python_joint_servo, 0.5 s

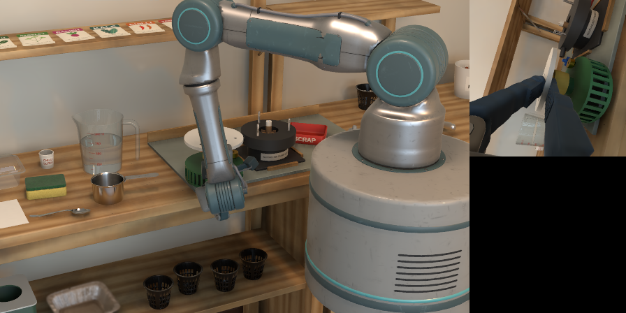R joints -56 80 113 61 -96 -79, 480 284 108, 100 -7 -1, -1 0 -100, 7. Torso joints 326. Base. Camera -1252 515 867, 90 -14 -41, -15 -99 2
arm.servo_j([-0.983, 1.393, 1.975, 1.067, -1.676, -1.374])
arm.gripper.move(0.007)
torso.move(0.326)
base.move(0.000, 0.000, 0.000)

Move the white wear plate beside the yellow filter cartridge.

arm.servo_j([-0.988, 1.425, 1.953, 1.074, -1.685, -1.363])
arm.gripper.move(0.000)
